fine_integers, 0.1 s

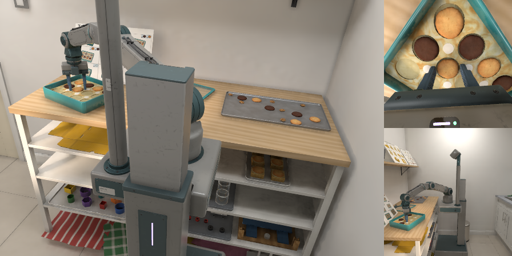R 441 596 45, 0 0 -100, 52 -85 0, 53. Base. Camera -745 -189 630, 85 16 -50, 22 -97 6
44057,59577,4504,-30237,-8483,-67,5345,0,0,0

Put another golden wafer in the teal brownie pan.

44081,59500,6074,-30253,-8488,-67,6253,2,1,0
